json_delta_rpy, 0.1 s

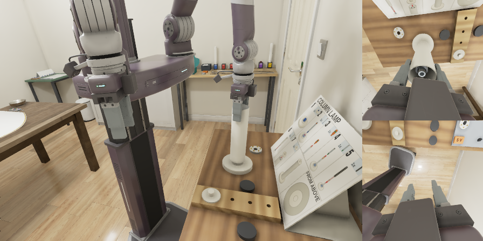R 223 -296 358, 1 0 -100, 50 -87 0, 46. L 352 119 238, -2 0 -100, 0 -100 0, 59. Base. Camera 559 -533 547, -54 73 -43, 83 56 -9

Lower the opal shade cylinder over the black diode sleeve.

{"left": {"position": {"x": 0.0, "y": -0.2, "z": -3.8}, "grip": 0.60}}
